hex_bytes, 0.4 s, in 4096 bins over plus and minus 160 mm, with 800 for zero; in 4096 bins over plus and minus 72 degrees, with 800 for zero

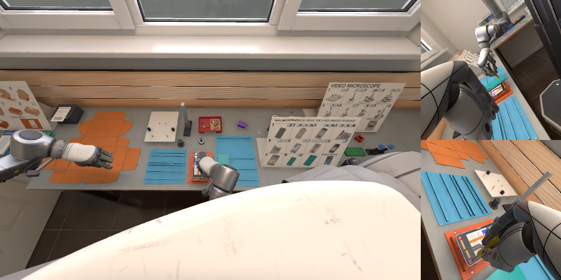R -24 722 234, -2 100 1, -57 -2 82, 4, tips 17 42 133, 26 62 135, 7 63 135, -11 36 73. L -408 596 219, 30 95 0, -95 30 0, 0, tips 23 -48 87, 19 -50 134, 6 -47 80, -11 -44 71. Base. Head -18 60. Camera 836, 0 87 50, 100 0 0

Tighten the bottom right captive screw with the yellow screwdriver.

8068037AF81480E4E0FFF800800800800800800800800800800800800800800800800800800FFF800800800800800800800800800800800800800800800800800
